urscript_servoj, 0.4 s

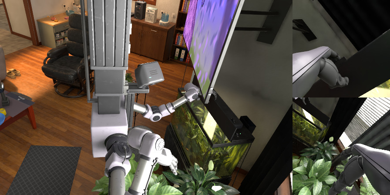R joints 65 96 133 -66 106 -135, 211 -317 1331, 0 0 -100, 100 0 0, 96, tips 15 -12 123, 26 105 124, 5 106 125, -16 106 122, -40 102 103. L joints 53 7 74 4 -55 1, 790 342 1183, 58 4 -82, -81 -5 -58, 40, tips 15 -20 124, 23 -74 126, 5 -74 125, -13 -74 122, -34 -76 109. Torso joints 554. Base. Camera -17 -843 2097, 19 78 -59, 98 -16 11
servoj([1.1344, 1.6798, 2.3272, -1.1513, 1.8499, -2.3529]) # right
rq_move(0) # right
set_thumb([0.015, -0.012, 0.123]) # right
set_index([0.026, 0.105, 0.124]) # right
set_middle([0.005, 0.106, 0.125]) # right
set_ring([-0.016, 0.106, 0.122]) # right
set_little([-0.040, 0.102, 0.103]) # right
servoj([0.9296, 0.1277, 1.2915, 0.0737, -0.9598, 0.0168]) # left
rq_move(149) # left
set_thumb([0.015, -0.020, 0.124]) # left
set_index([0.023, -0.074, 0.126]) # left
set_middle([0.005, -0.074, 0.125]) # left
set_ring([-0.013, -0.074, 0.122]) # left
set_little([-0.034, -0.076, 0.109]) # left
set_torso([0.554])
set_base([0.000, 0.000, 0.0000])

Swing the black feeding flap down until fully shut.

servoj([0.7930, 0.1436, 1.5361, 0.0746, -1.0282, 0.0455]) # left
rq_move(190) # left
set_thumb([0.016, -0.032, 0.122]) # left
set_index([0.022, -0.066, 0.124]) # left
set_middle([0.005, -0.069, 0.124]) # left
set_ring([-0.013, -0.067, 0.122]) # left
